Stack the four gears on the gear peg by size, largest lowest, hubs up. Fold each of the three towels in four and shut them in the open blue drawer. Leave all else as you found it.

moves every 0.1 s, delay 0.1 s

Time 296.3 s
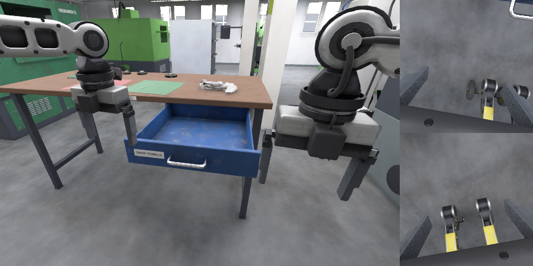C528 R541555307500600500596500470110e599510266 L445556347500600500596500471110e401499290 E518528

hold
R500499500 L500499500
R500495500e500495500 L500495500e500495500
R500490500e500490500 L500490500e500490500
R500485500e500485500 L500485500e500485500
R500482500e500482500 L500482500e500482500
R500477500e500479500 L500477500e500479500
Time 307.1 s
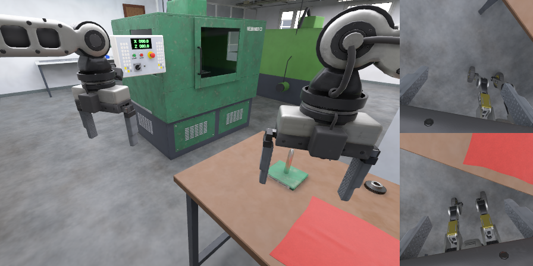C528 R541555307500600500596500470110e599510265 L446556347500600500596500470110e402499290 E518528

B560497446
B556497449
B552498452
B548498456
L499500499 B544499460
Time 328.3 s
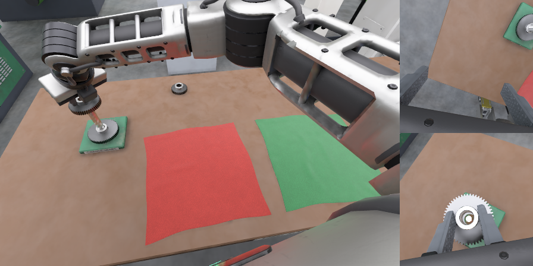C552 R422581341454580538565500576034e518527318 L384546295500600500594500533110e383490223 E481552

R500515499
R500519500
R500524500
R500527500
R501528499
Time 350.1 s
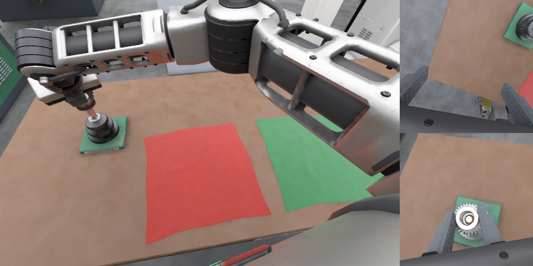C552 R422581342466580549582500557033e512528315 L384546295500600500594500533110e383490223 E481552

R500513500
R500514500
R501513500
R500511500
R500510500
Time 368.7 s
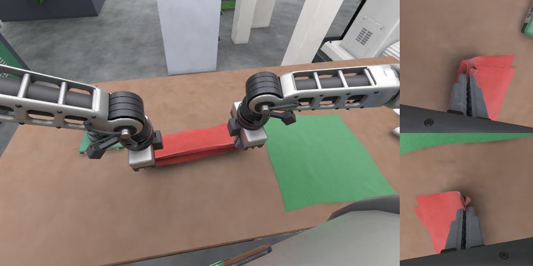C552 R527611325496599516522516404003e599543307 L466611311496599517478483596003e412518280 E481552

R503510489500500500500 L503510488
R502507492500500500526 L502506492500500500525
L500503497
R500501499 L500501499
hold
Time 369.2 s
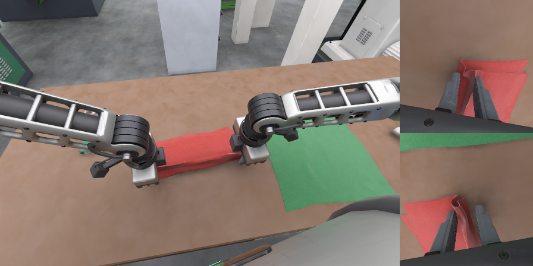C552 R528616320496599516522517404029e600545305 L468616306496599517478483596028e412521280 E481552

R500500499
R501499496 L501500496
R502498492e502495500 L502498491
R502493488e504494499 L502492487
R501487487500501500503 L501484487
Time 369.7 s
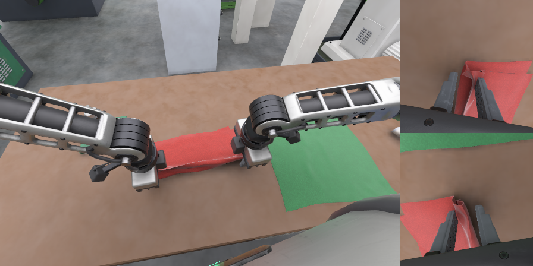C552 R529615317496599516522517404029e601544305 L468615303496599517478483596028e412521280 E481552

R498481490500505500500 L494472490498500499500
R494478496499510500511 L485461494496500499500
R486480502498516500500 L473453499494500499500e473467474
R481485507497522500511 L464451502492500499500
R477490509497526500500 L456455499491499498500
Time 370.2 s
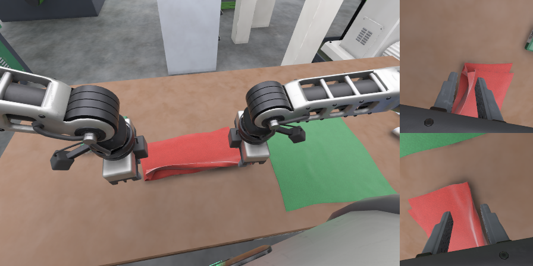C552 R525605315499599515504515401053e599542307 L460596300497599511478489597028e404509273 E481552

R476493509497528500510 L451462494492498498510
R475494509497528500500 L446473486494498499500
R475495509497528501500 L443481479496497500509e464498446
R474495508498529502500 L440487474498496500500e467504440
R474495508498529502500 L440490473499495500508e471510436
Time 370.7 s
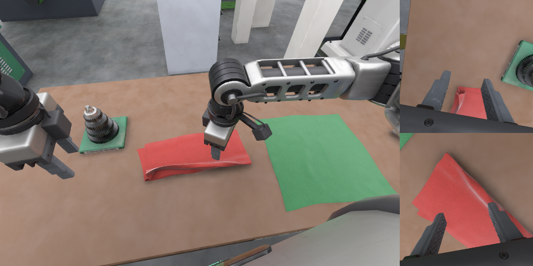C552 R512602319504600508454509412064e583546316 L433580292500600500474500596047e384503248 E481552

R474495508498529502500 L443493474499495500500e478515440
R475496509498528502500 L450494477499496501500e484520447
R477499508498528502500 L463496483500497501500
R480504506498528502500 L475498489
R486509505499526503500 L487499495499499501500
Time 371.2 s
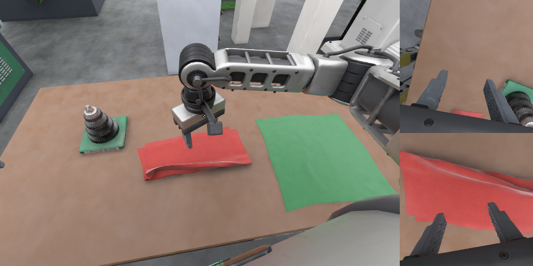C552 R499600324503600502415504448064e570549320 L408576281501600501467500594055e374511219 E481552

R492514503499523503500
R496513501499517502500 L500500500
R498510500500510501500
R500506500500505500500
hold
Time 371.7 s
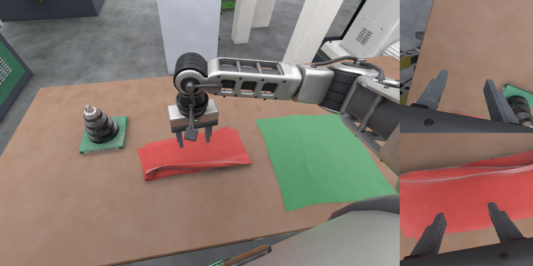C552 R495606324500600500403500477064e567554319 L406576280500600500466500594055e374513216 E481552

hold
hold
R500505500
R500511500
R500519500
R500523500
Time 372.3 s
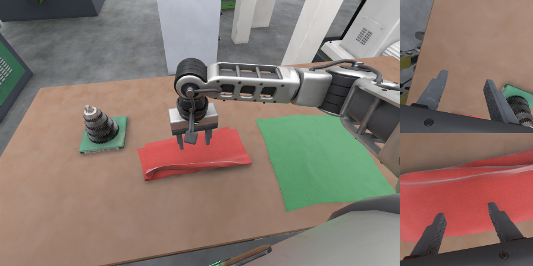C552 R495609325500600499402500478064e567555319 L406576280500600500466500594055e374513216 E481552

R500522500
R500517499
R500511500
R500506500500500501490
hold
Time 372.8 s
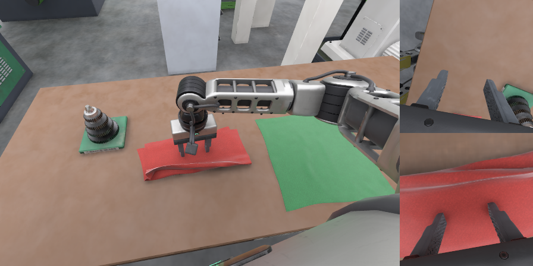C552 R495618325500600499402500478064e567559317 L406576280500600500466500594055e374513216 E481552

R500502501500500500490 L500500500
hold
R500502502
R500502502
R500502502500500500490
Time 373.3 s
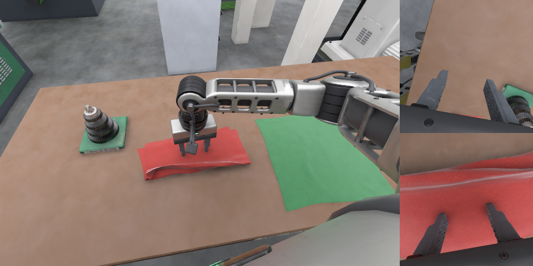C552 R495618325500600499402500478054e567559317 L406576280500600500466500594055e374513216 E481552

R500502502500500500490
R500502502500500500490
R500502502500500500490
R500502502500500500490
R500502502500500500490
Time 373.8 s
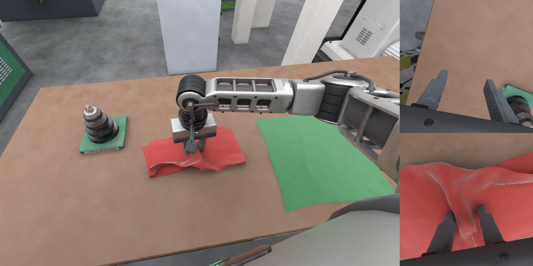C552 R495618326500600500402500478029e567559317 L406576280500600500466500594055e374513216 E481552

R500502501500500500490
R500502501500500500490
R500502501500500500491
R500502501500500500493
R500502501500500499495
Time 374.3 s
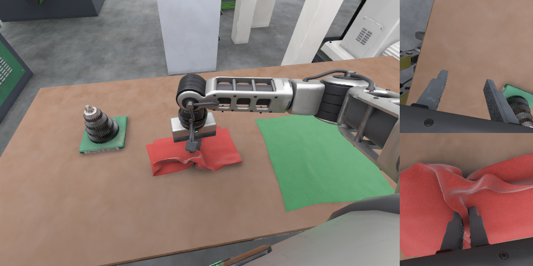C552 R495618326499600500403499478007e566559317 L406576280500600500466500594055e374513216 E481552

hold
hold
hold
R501497500e501495502
R501490499
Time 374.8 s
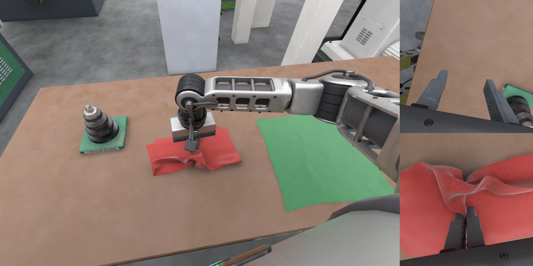C552 R495618327500600500403500478004e566559317 L406576280500600500466500594055e374513216 E481552

R500478499
R500468499
R500459499
R501453498
R501451498
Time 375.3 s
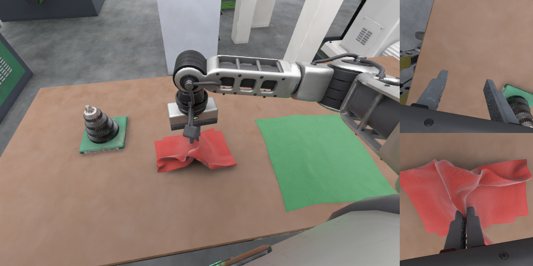C552 R495602326500600500403500478004e567553320 L406576280500600500466500594055e374513216 E481552

R501452498
R500457498e498471508
R500463498e501467507
R500474499e500471505
R500484499e500481503
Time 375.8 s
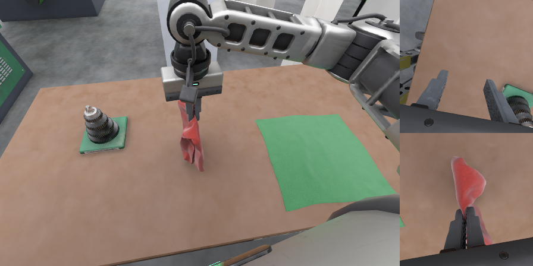C552 R495580325500600500403500478004e566540324 L406576280500600500466500594055e374513216 E481552

R500492499
hold
hold
hold
hold
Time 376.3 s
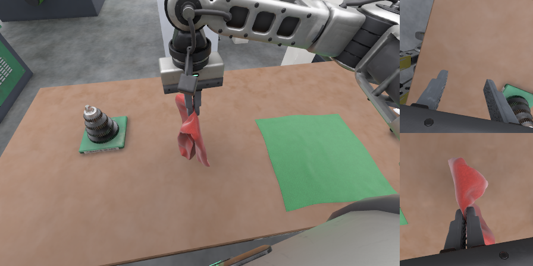C552 R495576324500600500403500478004e566534324 L406576280500600500466500594055e374513216 E481552

hold
hold
hold
hold
B498500501
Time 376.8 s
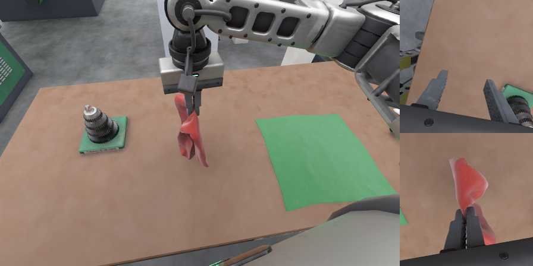C552 R495576324500600500403500478004e566534324 L406576280500600500466500594055e374513216 E481552

B494500503
B489500505
B483500507
B477500510
B471500512
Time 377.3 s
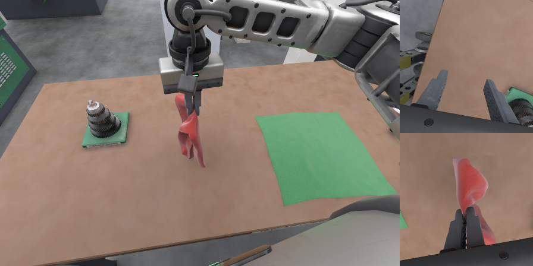C553 R495576324500600500403500478004e566534325 L406576280500600500466500594055e373513217 E481552

B466499514
B461499517
B457499519
B452499521
L499500499 B448499523
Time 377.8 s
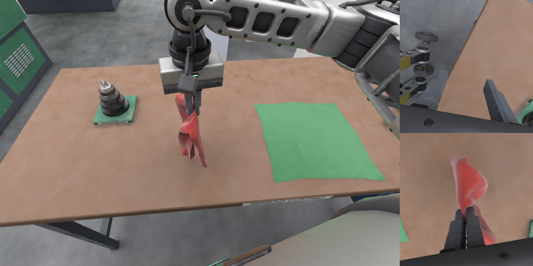C553 R495576324500600500403500478004e566534326 L406576280500600500466500594055e373513219 E481552

B444499525
B440499526
B437499527
B434498529
B431498530
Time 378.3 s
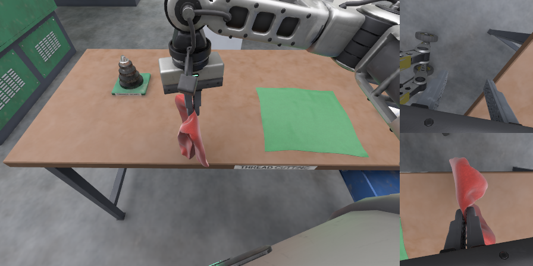C552 R495576324500600500403500478004e566534327 L406576280500600500466500594055e372513220 E481552

R500500500 B429498531
B428498531
B427498532
B426498532
B425497533
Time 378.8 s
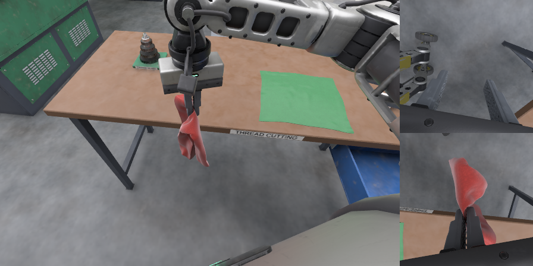C552 R495576324500600500403500478004e566534327 L406576280500600500466500594055e372513221 E481552

B425497533
B425498532
B427498532
B428498531
B430498531
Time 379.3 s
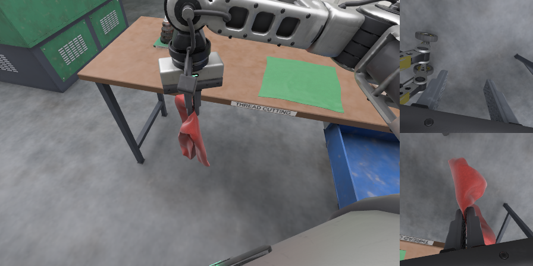C552 R495576325500600500403500478004e566534327 L406576280500600500466500594055e372513221 E481552

B432498530
B435498529
B438499527
B441499525
B445499524
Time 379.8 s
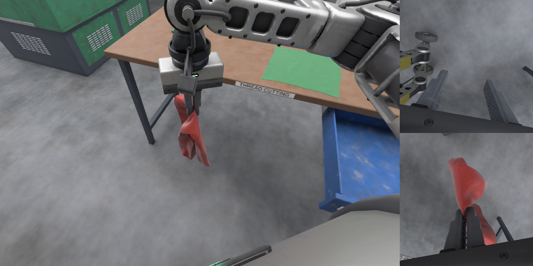C552 R495576324500600500403500478004e566534327 L406576280500600500466500594055e372513220 E481552

B449499522
B453499520
B458499518
L501500501 B463499517
B468500514
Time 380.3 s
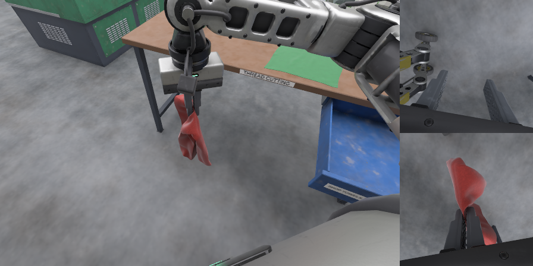C552 R495576325500600500403500478004e566534326 L406576280500600500466500594055e373513219 E481552

L500500501 B473500512
B479500509
B485500507
B490500504
R500500501
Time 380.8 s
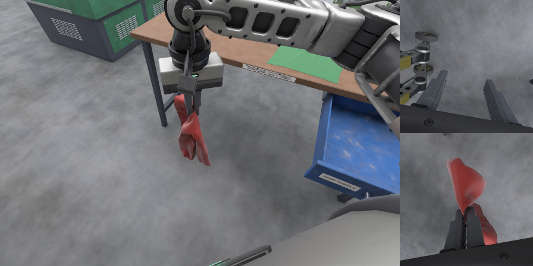C552 R495576325500600500403500478004e566534325 L406576280500600500466500594055e373513217 E481552

hold
hold
hold
hold
hold
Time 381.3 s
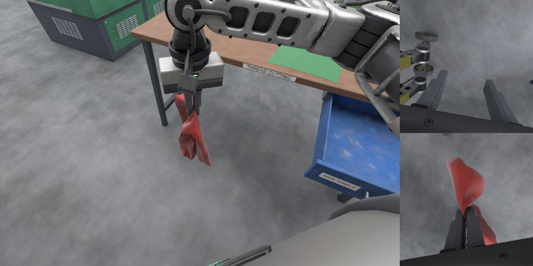C552 R495576325500600500403500478004e566534324 L406576280500600500466500594055e374513216 E481552

hold
B502500498
B507500493
B514500487
B520500482
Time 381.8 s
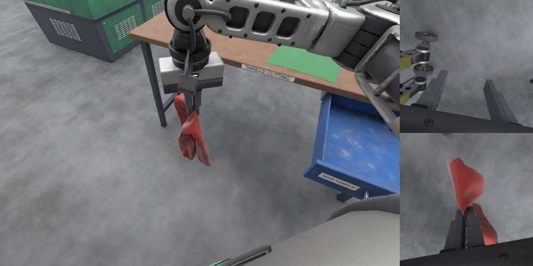C552 R495576325500600500403500478004e566534324 L406576280500600500466500594055e374513215 E481552

B526499476
L500500501 B532499471
B537499465
B542499461
B547498456
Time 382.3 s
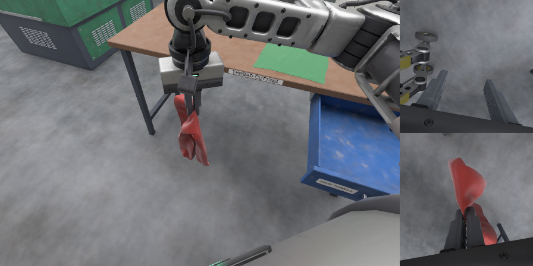C552 R495576325500600500403500478004e565534323 L406576280500600500466500594055e375513212 E481552

R501500500 B552497452
B556497447
L501500501 B560497444
B563497441
B566496438
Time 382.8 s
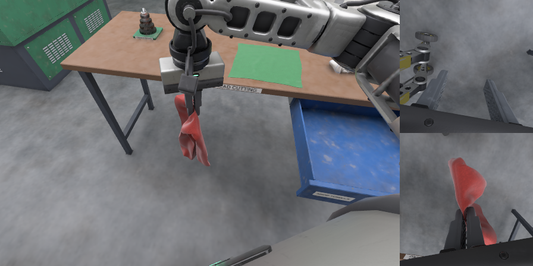C552 R495576324500600500403500478004e565534323 L406576280500600500466500594055e375513210 E481552

B569496435
R501500501 B571496433
B573495432
B574495431
B574495430
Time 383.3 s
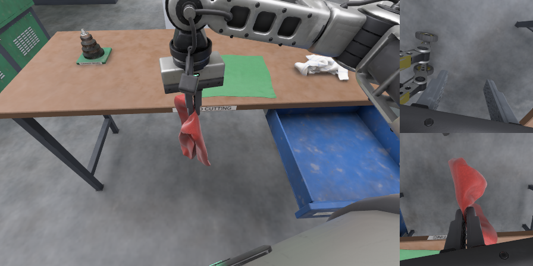C552 R496576325500600500403500478004e565534322 L406576280500600500466500594055e375512209 E481552

B574495430
B574495431
B573496432
B571496433
L500500500 B569496435
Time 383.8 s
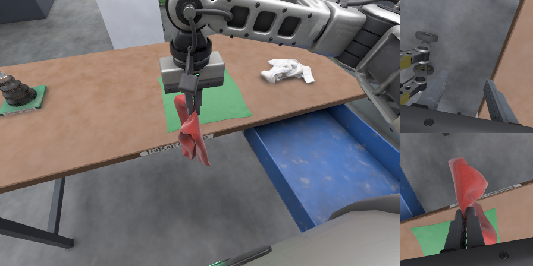C553 R496576325500600500403500478004e565534322 L406576280500600499466501594055e375512209 E481552

B567496437
B564496440
B561497443
B557497447
B552498450
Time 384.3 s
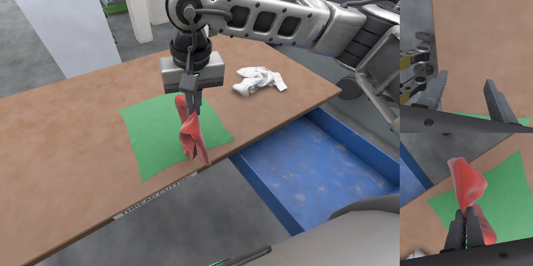C553 R495576325500600500403500478004e565534323 L406576280500600499466501594055e375512211 E481552

B548498455
R500500499 B543498459
B538499464
B532499469
B527500475
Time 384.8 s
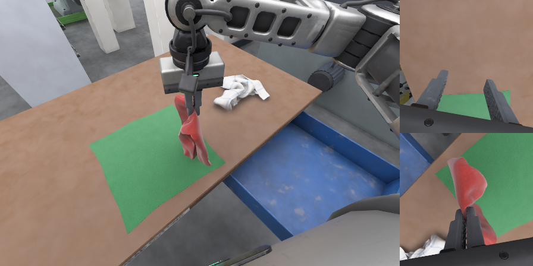C553 R495576324500600500403500478004e566534323 L406576280500600499466501594055e374512213 E481552

B521500481
L500500499 B515500486
L500500498 B509500492
R500499499 L500499498
hold
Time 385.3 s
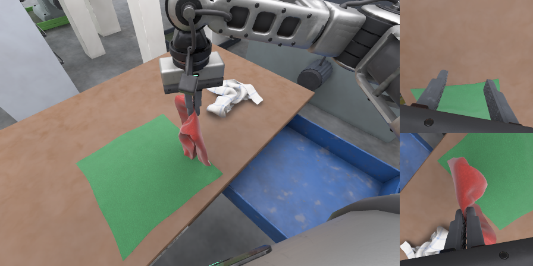C553 R495576324500600500403500478004e566534324 L406576280500600499466500594055e374513216 E481552

hold
hold
hold
hold
hold
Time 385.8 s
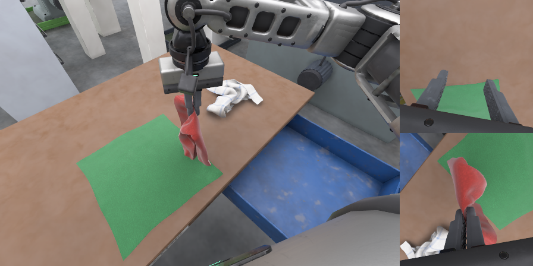C552 R495576324500600500403500478004e566534324 L406576280500600500466500594055e374513216 E481552

hold
hold
hold
hold
hold
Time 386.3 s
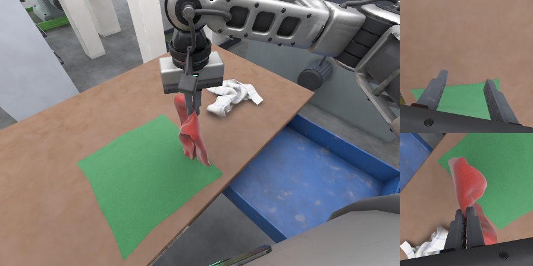C552 R495576324500600500403500478004e566534324 L406576280500600500466500594055e374513216 E481552

hold
hold
hold
hold
hold
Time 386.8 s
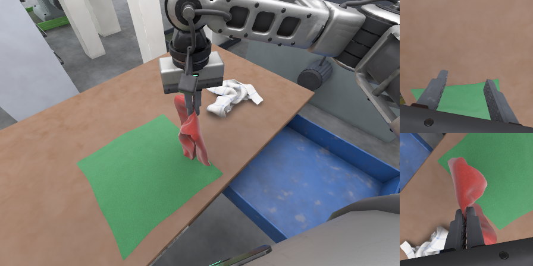C552 R495576324500600500403500478004e566534324 L406576280500600500466500594055e374513216 E481552

hold
hold
hold
hold
hold
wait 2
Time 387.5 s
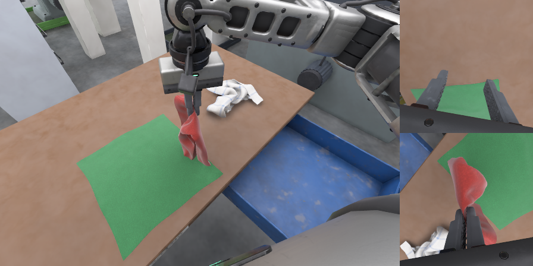C552 R495576324500600500403500478004e566534324 L406576280500600500466500594055e374513216 E481552

R506500502500499500500
R514500505500498500500
R524501510500497500500
R533501514500495500500
R544502518500493500500
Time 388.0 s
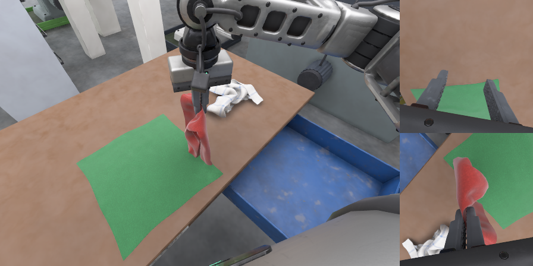C552 R501576327500600500403500475004e572534323 L406576280500600500466500594055e374513216 E481552

R554502521500491500500
R560502524500491500500
R561502526500491500500
R562502526500490500500
R563502525500490500500
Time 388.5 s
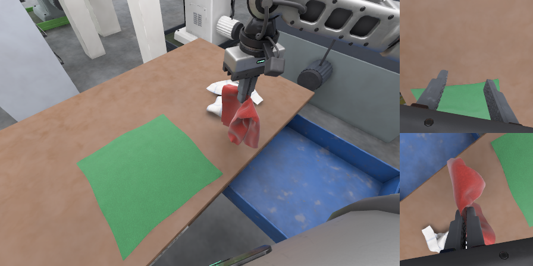C552 R529577339500600500408500460004e595533312 L406576280500600500466500594055e374513216 E481552

R563502525500490500500
R562502526500491499500
R562502526500491499500
R563502526500491500500
R563502526501491500500
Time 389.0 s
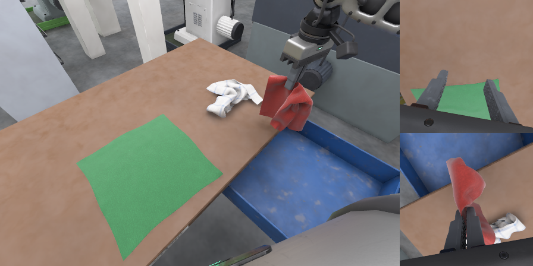C552 R563579353500600499416500445004e609531299 L406576280500600500466500594055e374513216 E481552

R562502525501492500500
R560504523500492499500
R557507521500492499500
R550514514501493500500
R543521506501495500500
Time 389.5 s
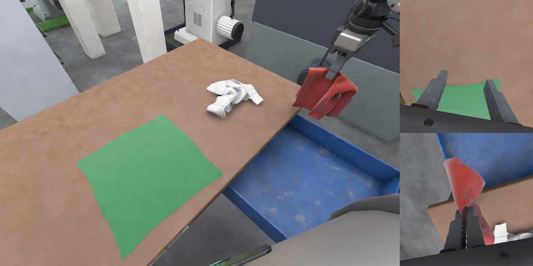C552 R596581366500600499425499433004e611531296 L406576280500600500466500594055e374513216 E481552

R533530497501496499500
R523537490
R512542483501499498500
R503543479502499498500
R495540477503500498500
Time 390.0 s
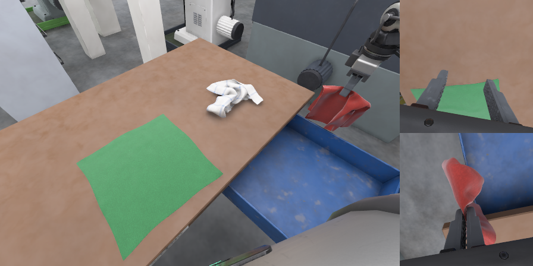C552 R612597363501600500430501429004e614533292 L406576280500600500466500594055e374513216 E481552

R489537477503500497500
R483534477503500496500
R480531478504500496500
R478528478505500496500
R478528478504500496500
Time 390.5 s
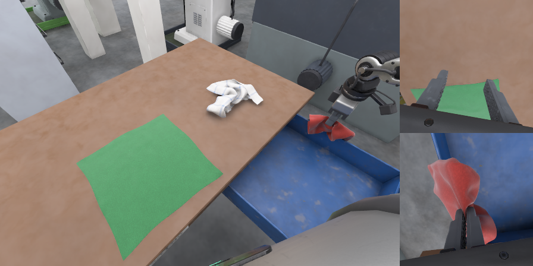C552 R605617351507600506430509429004e618532284 L406576280500600500466500594055e374513216 E481552

R478527478503500497500
R478526479503500497500
R479525479503500497500
R480524480502500498500
R481523481501500499500e496507507
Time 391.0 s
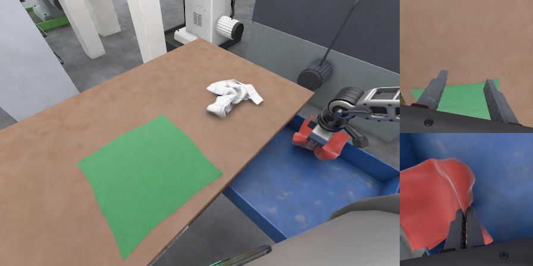C552 R594631340513598513431519430004e618534284 L406576280500600500466500594055e374513216 E481552

R481521482
R483519484501500500500
R484519483
R487515487
R489512489
